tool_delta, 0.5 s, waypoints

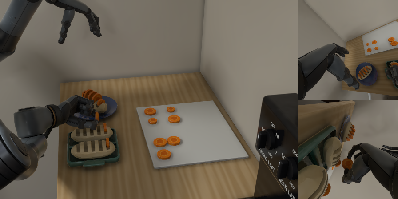R -152 652 1027, 93 33 14, -12 -7 99, 21, tips 17 20 108, 26 71 109, 6 44 67, -13 41 60. L -213 450 1178, 0 100 0, -83 0 -56, 96, tips 17 13 122, 29 -106 123, 6 -107 125, -18 -107 121. Base. Camera 1637, 0 50 87, 100 0 0

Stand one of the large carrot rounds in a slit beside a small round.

R505502506499500500496t501502500i500497499m500500500r500500500 L500500500 B500500500
